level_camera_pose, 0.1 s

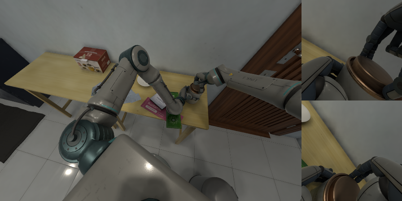R 294 510 436, 11 99 1, -3 0 100, 72, tips 15 3 122, 24 89 123, 6 91 123, -9 32 78, -18 32 71. L 292 580 437, 92 34 20, 21 0 -98, 86, tips 16 3 123, 21 -100 120, 5 -95 123, -12 -95 119, -28 -94 102. Camera 1371, 0 84 54, 100 0 0
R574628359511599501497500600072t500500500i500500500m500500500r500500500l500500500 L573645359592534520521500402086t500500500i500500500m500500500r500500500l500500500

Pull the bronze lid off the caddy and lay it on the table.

R574628359511599500497500600069i500497500m500496500r500500499l501500501 L573646359592535520521500402071t500434481i499531503m499520498r500511501
